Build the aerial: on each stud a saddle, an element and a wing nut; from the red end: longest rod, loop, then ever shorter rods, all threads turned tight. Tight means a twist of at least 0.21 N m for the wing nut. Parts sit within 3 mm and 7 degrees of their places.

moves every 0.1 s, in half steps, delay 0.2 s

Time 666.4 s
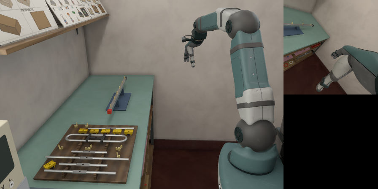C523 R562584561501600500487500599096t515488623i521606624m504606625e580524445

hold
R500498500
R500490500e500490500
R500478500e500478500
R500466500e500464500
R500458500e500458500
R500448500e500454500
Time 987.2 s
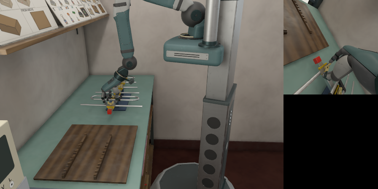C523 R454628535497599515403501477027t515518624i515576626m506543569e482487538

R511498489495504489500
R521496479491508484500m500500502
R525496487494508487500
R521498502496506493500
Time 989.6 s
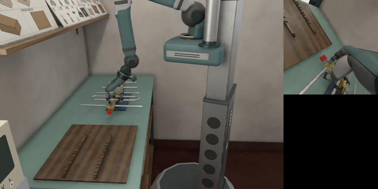C523 R460628533506599510402508482022t515519624i516569625m506543574e483485537

R489500526500508500500i499507501
R500500529500508500500
R510500528500508500500i499504500
R519500524
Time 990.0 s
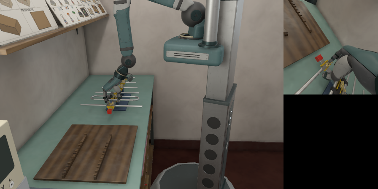C523 R457628537507599510401508487026t515519624i516576626m506543574e483485540

R527500515500504500500i499499500
R531500506i499497500
R528500496500498500500i499495500
R526502489i500494500
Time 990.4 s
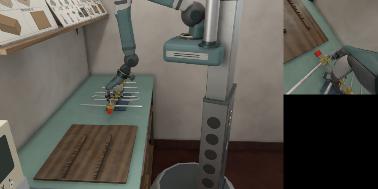C523 R462628540507599509401508490029t515518624i515581626m506543574e483485542

R519502480499494498500i500492500
R511500474499492498500i501492499
R500500471500490500500i502492499
R490500472500492500500i502493499
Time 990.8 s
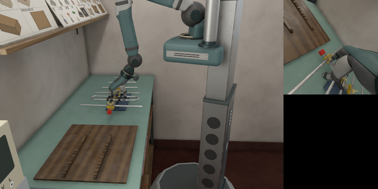C523 R465628537507599510401508486027t515518624i513578626m506543574e483485540

R479502477500494500500
R471502485
R470502496i501503501
R470500504i500505501
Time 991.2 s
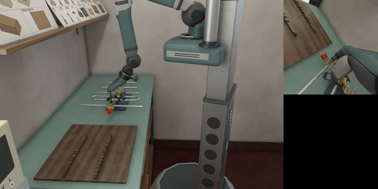C523 R461628533507599510402508482022t515518624i516568624m506543574e483485537

R475500515500504500500i500506501
R484500523500506500500i499507501
R495500526500508500500i499507501
R504500528500508500500
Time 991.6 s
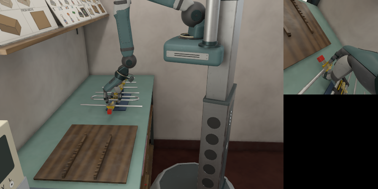C523 R457628536507599510402508485025t515519624i516573625m506543574e483485538

R515500525500506500500i499503500
R522500519500504500500i499500500
Ri499498500
R508500506i499496500
